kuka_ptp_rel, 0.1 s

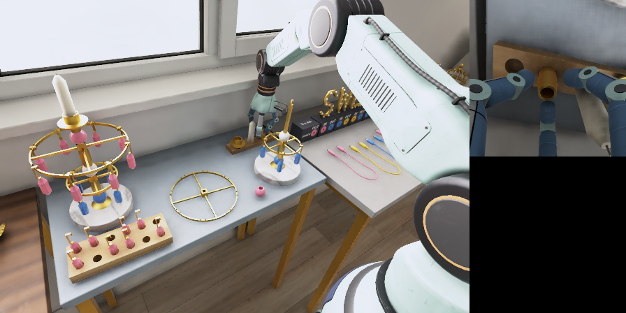R joints 17 58 60 2 54 -92, 605 -197 52, 0 -1 -100, 29 96 -1, 34, tips 0 -24 147, 23 13 146, -22 13 147. Torso joints 270. Base. Camera -16 363 574, 63 -46 -62, -54 -84 7

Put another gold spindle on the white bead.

PTP_REL {A1 0.03, A2 0.52, A3 -0.40, A4 0.01, A5 -0.10, A6 -0.03}
GRIP(24.2)
SET_thumb({thumb_x 0.0, thumb_y 1.5, thumb_z 0.0})
SET_middle({middle_x 1.1, middle_y -0.9, middle_z 0.0})
